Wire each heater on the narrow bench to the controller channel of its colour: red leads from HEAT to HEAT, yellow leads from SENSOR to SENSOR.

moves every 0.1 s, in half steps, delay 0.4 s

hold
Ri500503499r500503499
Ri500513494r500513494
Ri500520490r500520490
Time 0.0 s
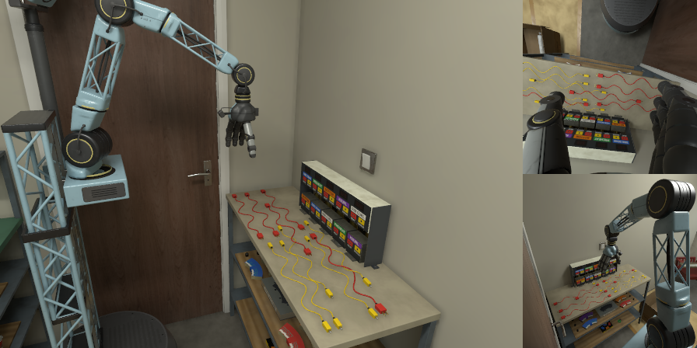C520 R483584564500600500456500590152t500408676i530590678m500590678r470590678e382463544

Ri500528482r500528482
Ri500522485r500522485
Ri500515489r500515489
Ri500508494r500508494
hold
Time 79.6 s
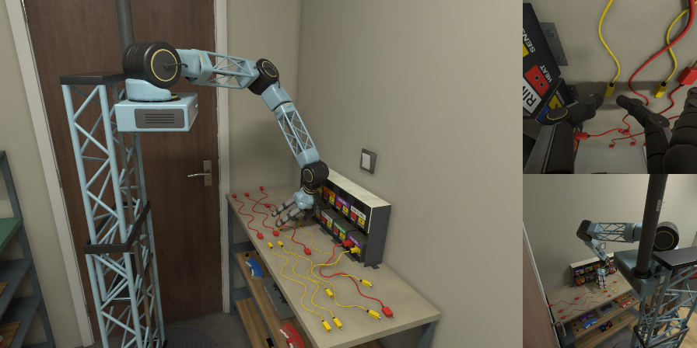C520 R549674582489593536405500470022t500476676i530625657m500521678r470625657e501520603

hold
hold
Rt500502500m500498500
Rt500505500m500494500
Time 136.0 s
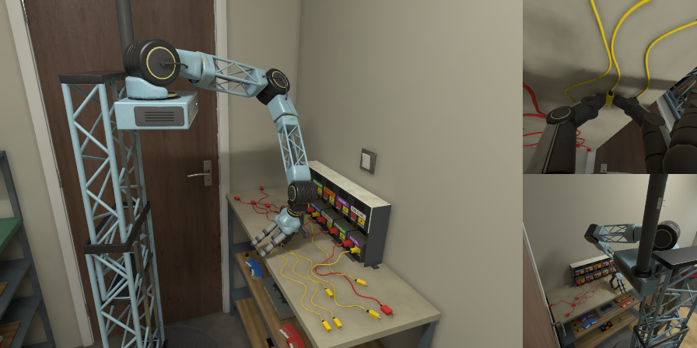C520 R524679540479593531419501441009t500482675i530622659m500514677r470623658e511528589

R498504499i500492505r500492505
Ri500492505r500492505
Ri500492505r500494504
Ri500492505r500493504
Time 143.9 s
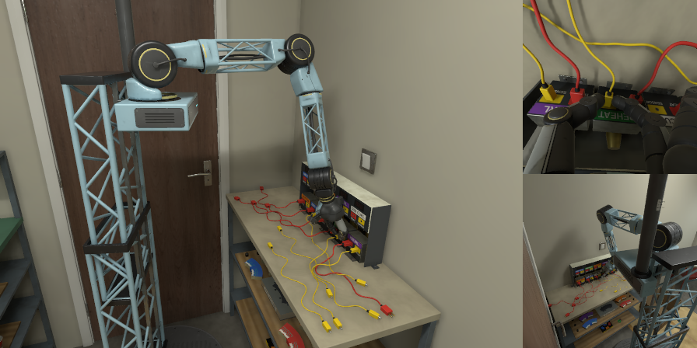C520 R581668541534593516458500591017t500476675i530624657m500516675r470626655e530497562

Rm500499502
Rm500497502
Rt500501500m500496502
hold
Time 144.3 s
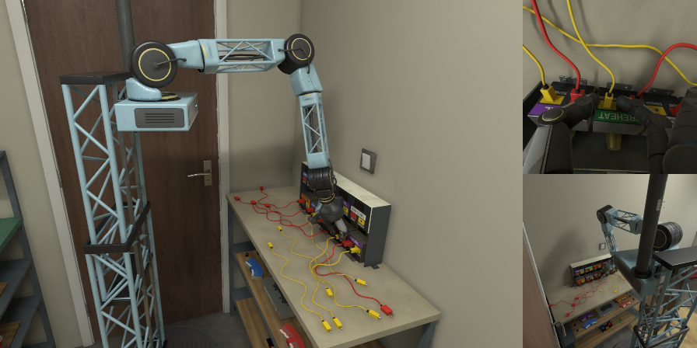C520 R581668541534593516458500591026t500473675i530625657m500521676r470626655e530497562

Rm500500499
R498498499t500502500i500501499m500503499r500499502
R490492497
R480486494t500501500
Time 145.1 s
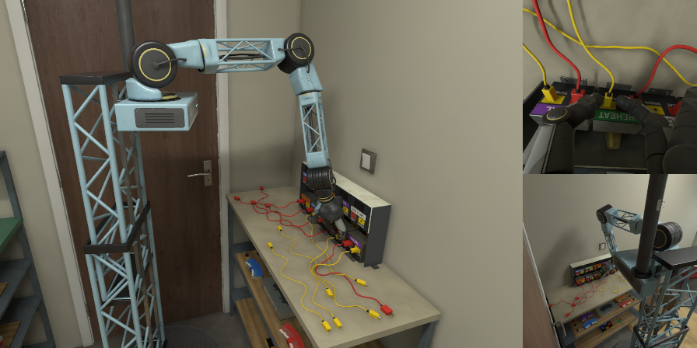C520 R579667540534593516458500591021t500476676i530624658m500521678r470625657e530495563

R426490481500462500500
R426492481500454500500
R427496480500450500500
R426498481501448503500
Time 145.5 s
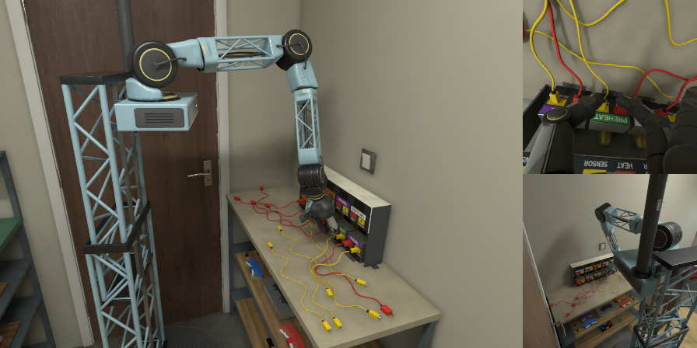C520 R566663536532593521445500584021t500476676i530624658m500521678r470625657e528494566

R427496484501448503500
R426496486500448500500
R428498487500446500500e491530520
R428500487500446500500e492534523
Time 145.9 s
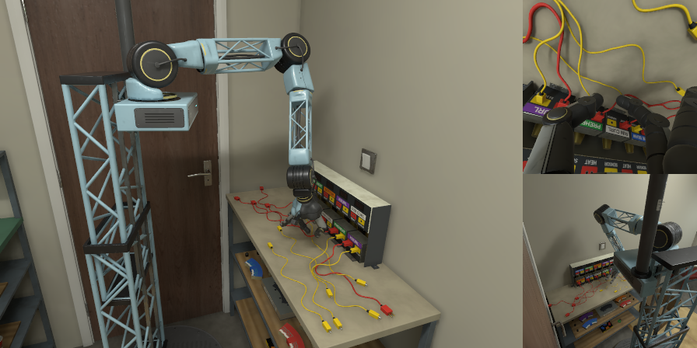C520 R552662533524593529422501562022t500476676i530624658m500521678r470625657e527496568

R427500488502448501500e491534522
R428498491501448503500
R428498496499446502500
R428500503500446500500
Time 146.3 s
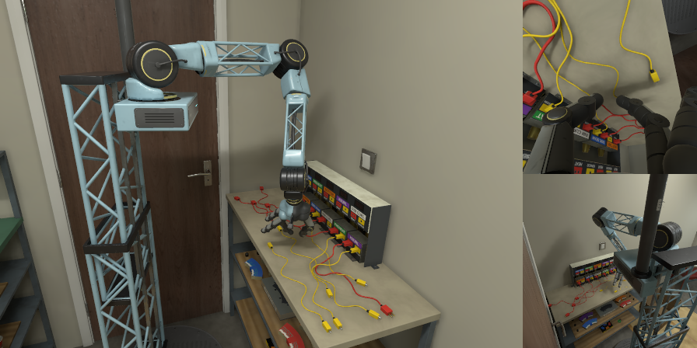C520 R533661530509593536402501521022t500476676i530624658m500521678r470625657e526504572

R437502516500450500500
R453506529499454502500
R485516533499462502500
R511526526500472500500
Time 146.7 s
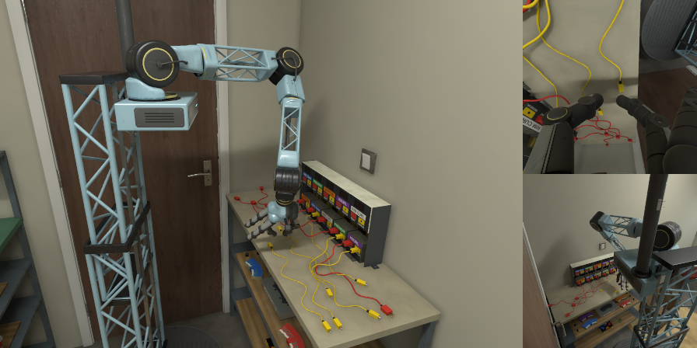C520 R517661529493593537402501481022t500476676i530624658m500521678r470625657e522510579

R517528516502482501500
R511524508502490501500
R507518504500496500500
R502512501e494514506
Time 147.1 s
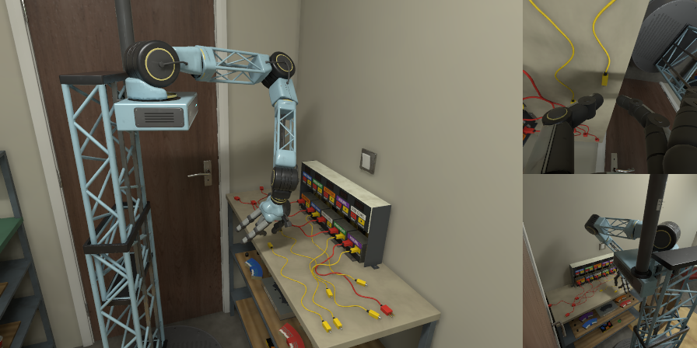C520 R512663534484593533410500456022t500476676i530624658m500521678r470625657e516512587

R500508500
R500504500
hold
hold
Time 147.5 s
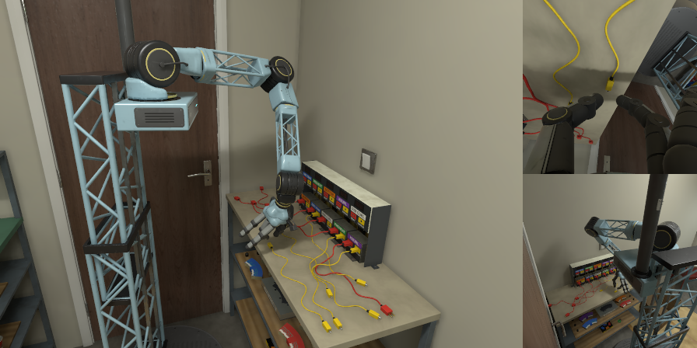C520 R514668536481593533414500449022t500476676i530624658m500521678r470625657e515517588

R497516501
R497530501
R497536501500502500500
R500532500
R500528500
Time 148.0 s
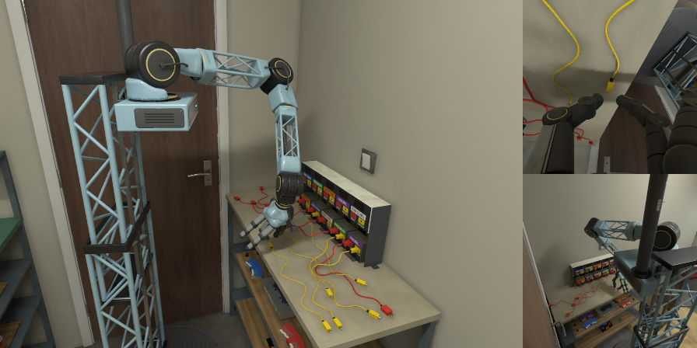C520 R514669536481593533414500449022t500476676i530624658m500521678r470625657e514519588

R500520500500502500500
R498514499
R498508499
hold
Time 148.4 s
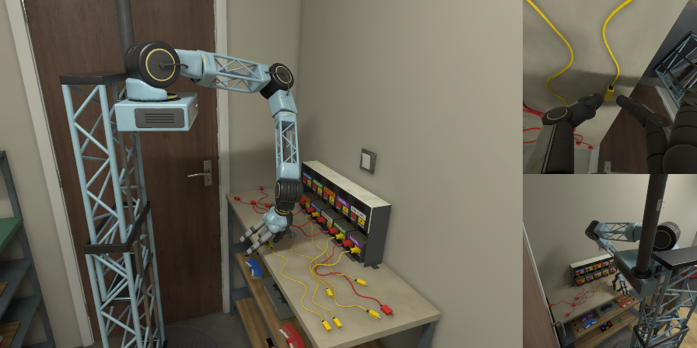C520 R513677536481593533413500450022t500476676i530624658m500521678r470625657e515525586

hold
Rt500503500i500501499m500496500
Rt500505500m500495500
Rm500495500
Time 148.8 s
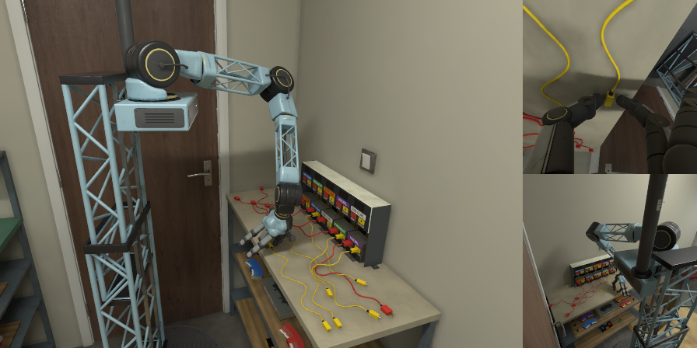C520 R513679536482593533413500451021t500477676i530624658m500521678r470625657e515526586

Rt500505500m500495500
Rt500505500
Rt500501500m500499500
Rt500510496i500499500m500485493r500497502
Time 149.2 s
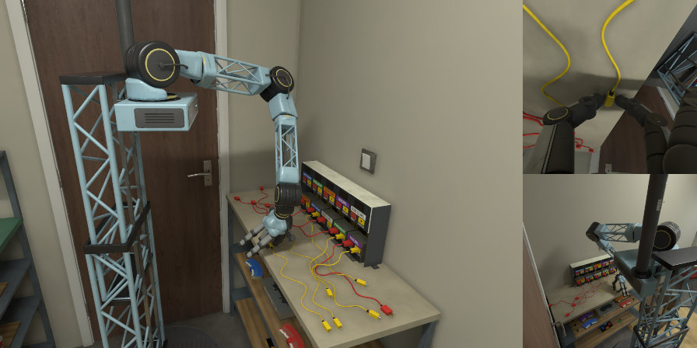C520 R513679536482593533413501451017t500478676i530623659m500518678r470625657e515526586

Rt500519491i500496503m500472485r500494505
Rt500525488i500493506m500464479r500493506
Rt500525488i500494505r500492506
Ri500495504r500492506
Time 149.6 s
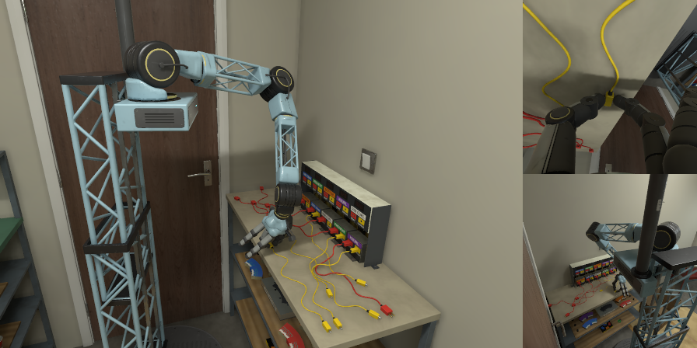C520 R514679536482593533413501451011t500480676i530622659m500514678r470624658e515526586

Ri500495503m500466481r500492506
R498504499i500496503r500492505
Ri500497502r500492505
R498506499i500495503r500492505
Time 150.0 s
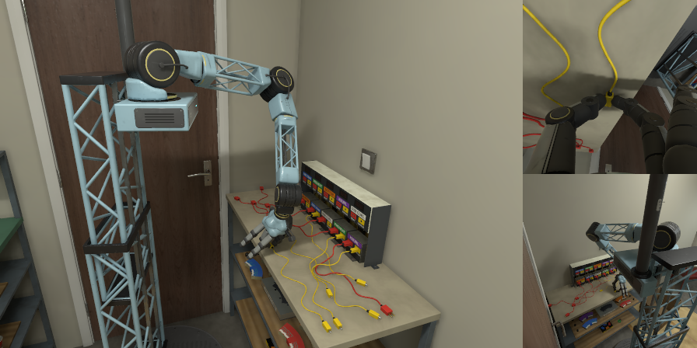C520 R513679536482593533413501451007t500482675i530614666m500512676r470616664e515526586

Ri500498501r500492505
Ri500498501r500492504
Ri500497501
hold
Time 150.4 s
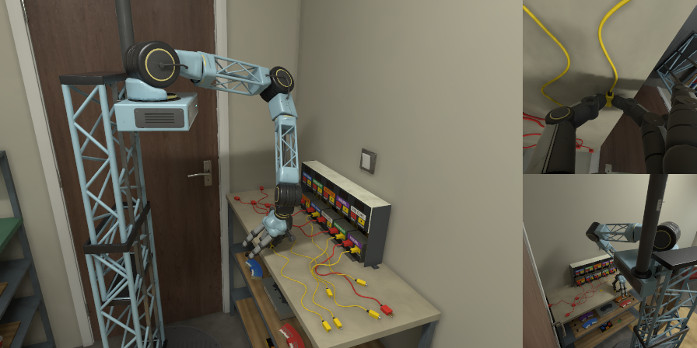C520 R513679536482593533413501451007t500482675i530609670m500512676r470607670e515526586

Rt500520491i500512492r500515491
Ri500515490r500515491
Ri500514490r500515491
Ri500507494r500514490
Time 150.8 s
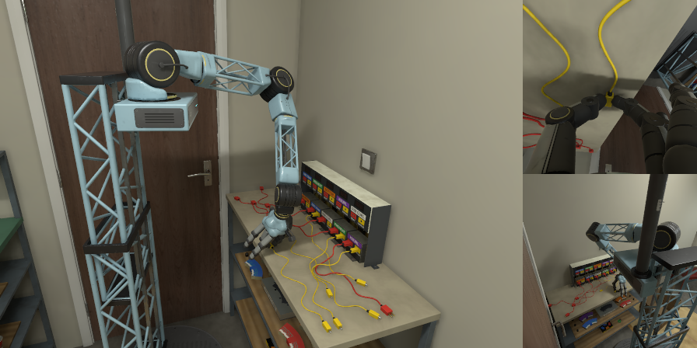C520 R513679536482593533413501451007t500482675i530603672m500512676r470598675e515526586

Rr500513490
Rt500517493r500511491
Ri500506495
hold
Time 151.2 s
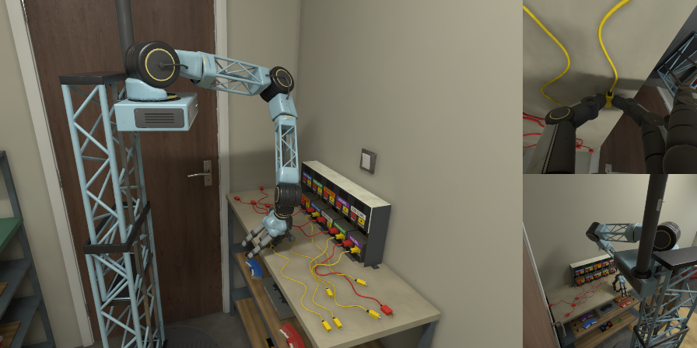C520 R513679536482593533413501451007t500482675i530615665m500512676r470613666e515526586

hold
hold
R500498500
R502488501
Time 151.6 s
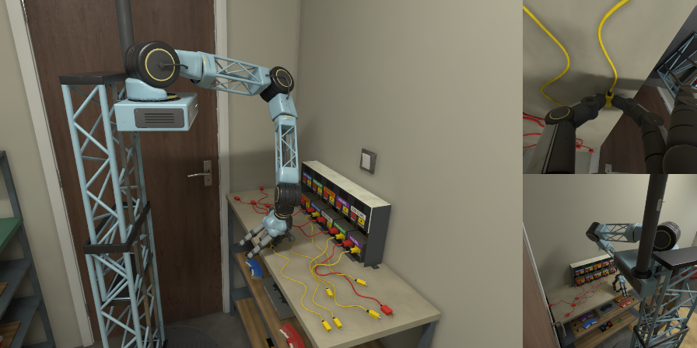C520 R513679536482593533413501451007t500481675i530619662m500512676r470626656e515526586

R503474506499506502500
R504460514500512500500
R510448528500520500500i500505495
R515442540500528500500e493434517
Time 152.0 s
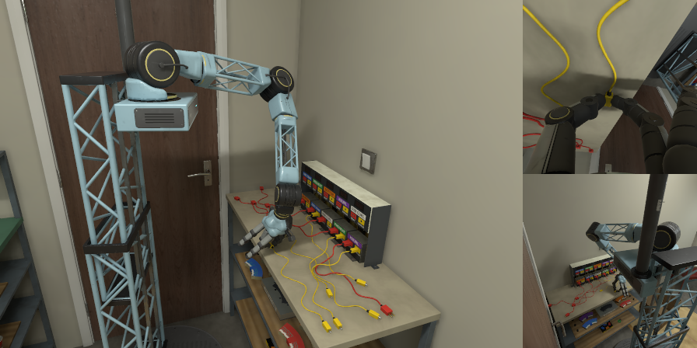C520 R513678536482593533413500451007t500480676i530620661m500510676r470626656e515525586

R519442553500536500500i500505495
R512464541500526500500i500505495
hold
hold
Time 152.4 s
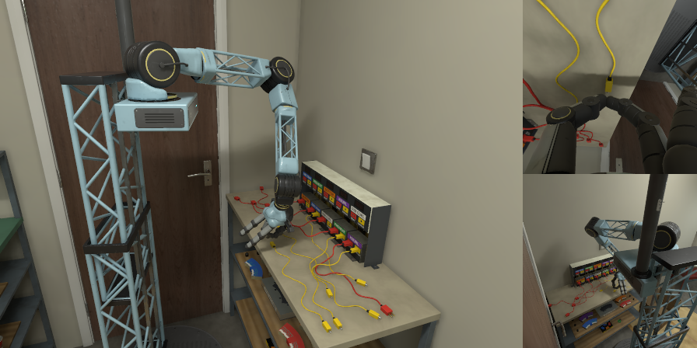C520 R515669541486593535408500462000t500484674i530620661m500501672r470626656e515517587

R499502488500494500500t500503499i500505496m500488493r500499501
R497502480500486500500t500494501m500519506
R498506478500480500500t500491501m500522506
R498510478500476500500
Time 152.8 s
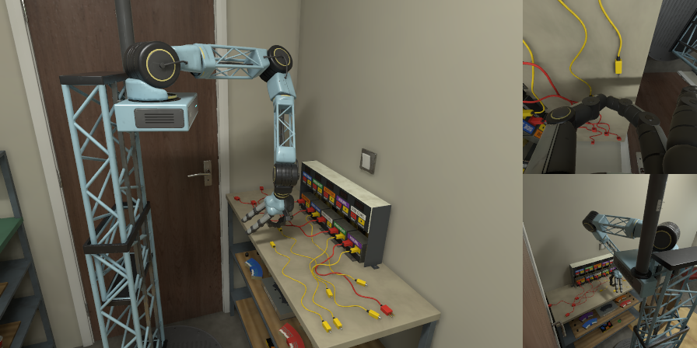C520 R517663547491593536403500476000t500484674i530620661m500501672r470626656e514506590

R498512478500476500500
R497514480500476500500m500503501
R498514483502480501500t500500501
R498516483500488500500t500501500
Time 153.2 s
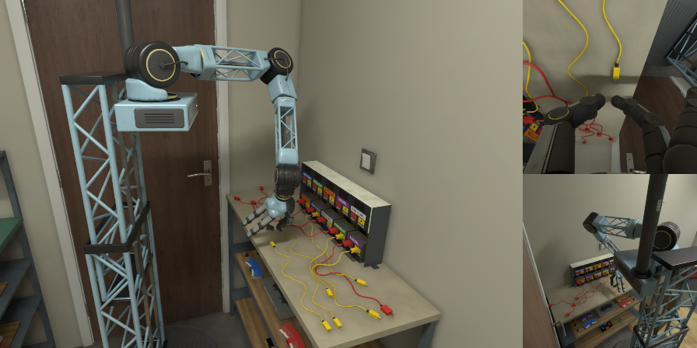C520 R517664543486593535407500463019t500477675i530625657m500519677r470625657e514510590

R499514486500494500500
R500508491t500501500m500499500
R500504496
R499504497
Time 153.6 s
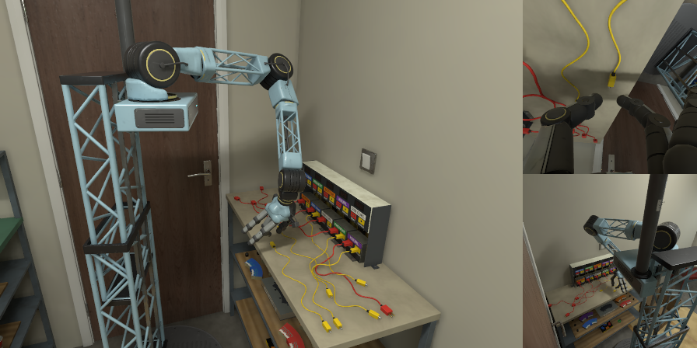C520 R516667539481593533413500450024t500475676i530625657m500522678r470625657e514514589

hold
hold
hold
R499510502
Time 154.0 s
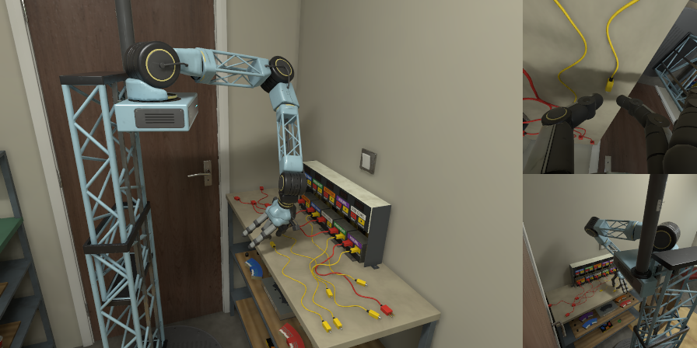C520 R516669538481593533414500449022t500476676i530625657m500522678r470625657e515516588

R498520504
R499524502
R499522502
R499522502
R499524502e494524503
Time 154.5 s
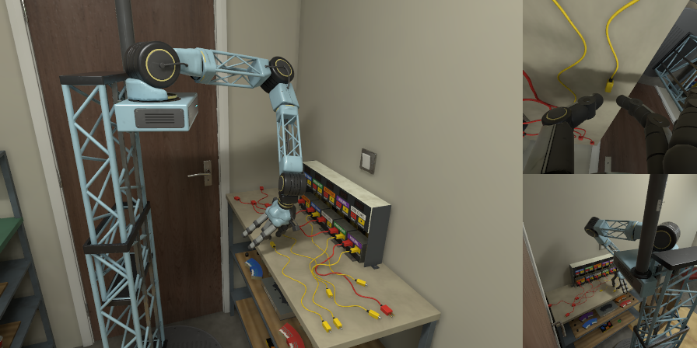C520 R516670538481593533414500449022t500476676i530625657m500521678r470625657e515517588

R500522500e494524503
R500518500e498516499
R500512500e502508496
R498508499
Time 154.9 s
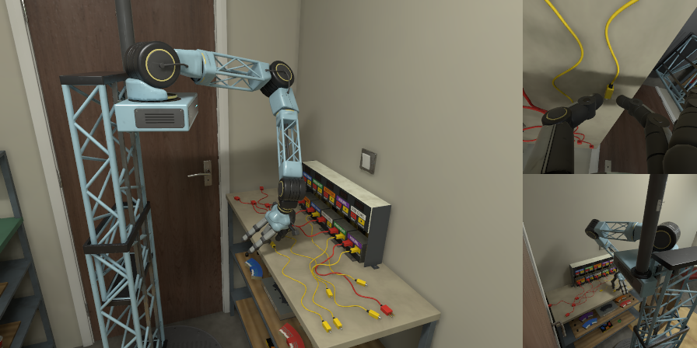C520 R516675538481593533414500449022t500476676i530625657m500521678r470625657e515521587

hold
hold
Rt500503500m500496500
R500504500t500505500m500495500
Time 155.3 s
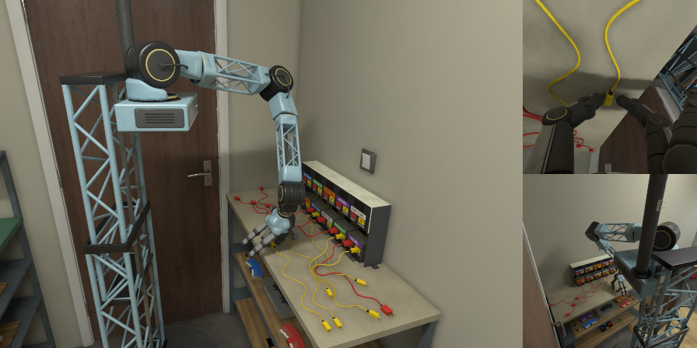C520 R516679538481593533414501449022t500476676i530625657m500521678r470625657e515525587

Rm500495500
Rt500505500m500495500
Rt500505500
Rt500502500m500499500
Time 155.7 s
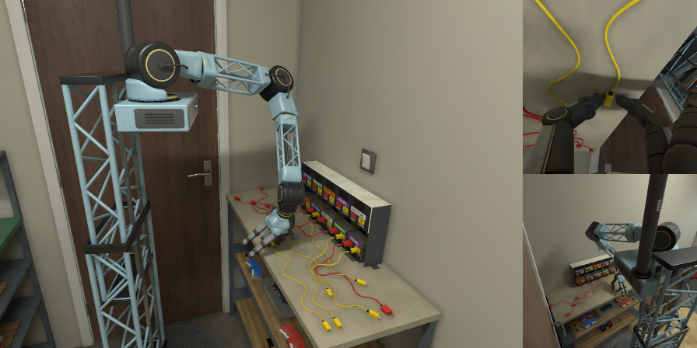C520 R516679538481593533414501449020t500477676i530625657m500520678r470625657e515525586

Rt500510496i500497502m500485493r500498502
Rt500519491i500494505m500472485r500494505
Rt500525488i500493506m500464480r500492507
Ri500492506m500465480r500492506
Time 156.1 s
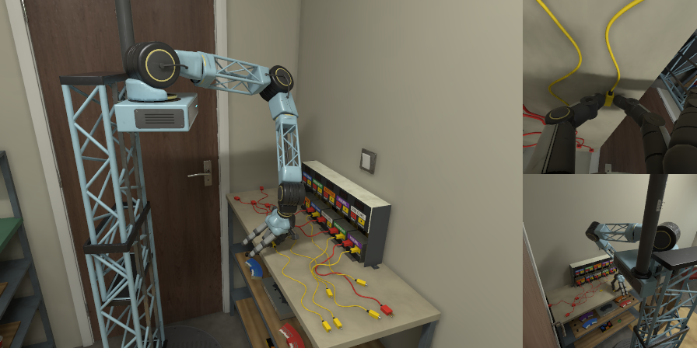C520 R516679538482593533414501449012t500480676i530625657m500515679r470625657e515525586

Rt500524488i500492506r500492506
Ri500492506r500492506
R496504498i500492505r500492505
Ri500492505r500492505
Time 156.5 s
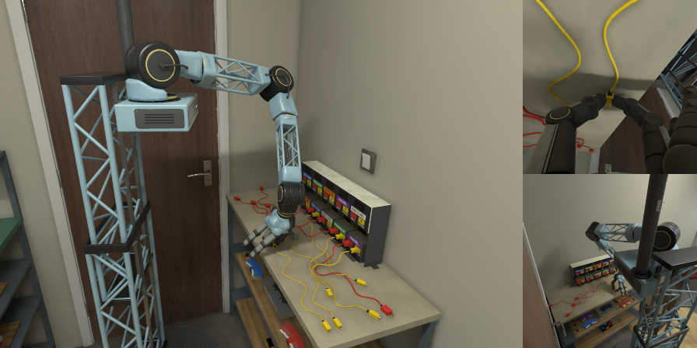C520 R516679538482593533414501449007t500482675i530618663m500512677r470618663e515525586

Ri500492505r500493505
R498506499i500492505r500492505
Ri500492505r500494503
Ri500493503r500500499
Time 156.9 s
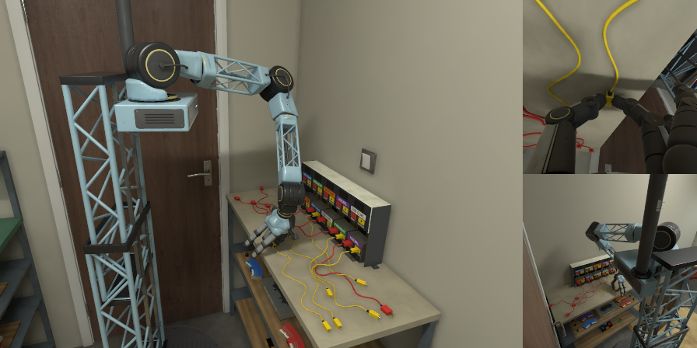C520 R516679538482593533414501449007t500482675i530609669m500512677r470609669e515525586

Ri500496502r500500499
Rt500519491i500515491r500514491
Ri500515491r500515490
Ri500515491r500515490
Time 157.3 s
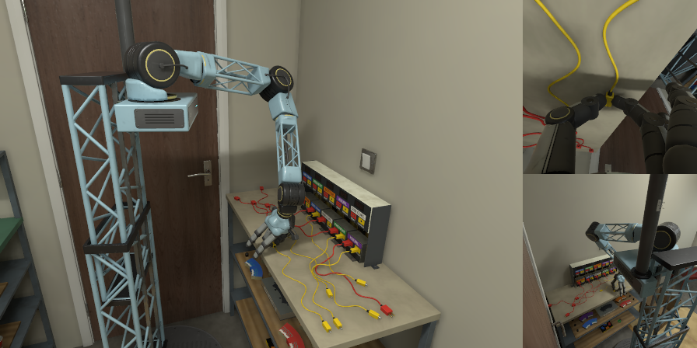C520 R516679538482593533414501449007t500482675i530599675m500512677r470601674e515525586

Rt500520491i500514489r500514489
Ri500514489m500466481r500511491
Rt500518493i500511491
hold
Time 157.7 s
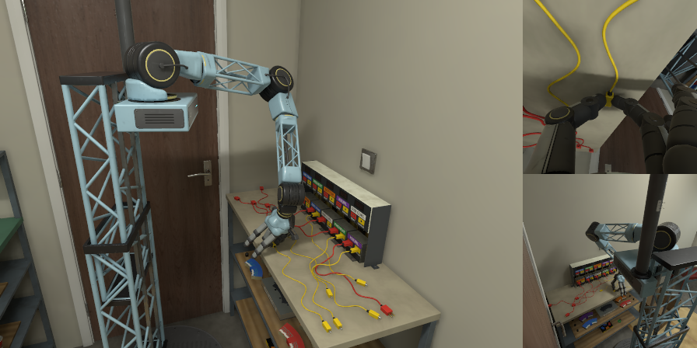C520 R516679538482593533414501449007t500482675i530610668m500512676r470613666e515525586

hold
hold
hold
R500498500
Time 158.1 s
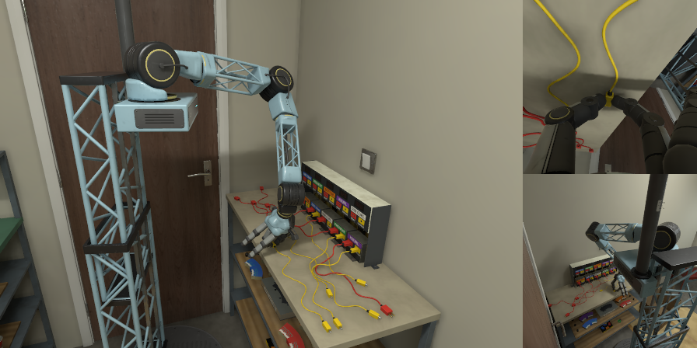C520 R516679538482593533414501449007t500481675i530626656m500512676r470626656e515525586

R500488500
R503474506499506502500
R504460514499512502500
R508448527499520502500
R513442539500528500500
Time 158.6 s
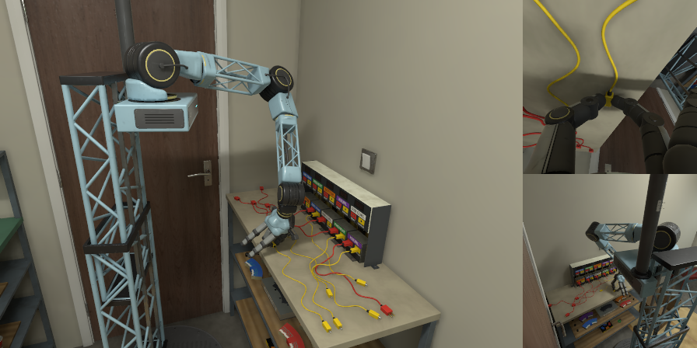C520 R516679538481593533414501449007t500481675i530626656m500511676r470626656e515525586

R519440553500538500500
R522442566500544500500
R523450576500550500500e479418523
R525460581500552500500e473428524
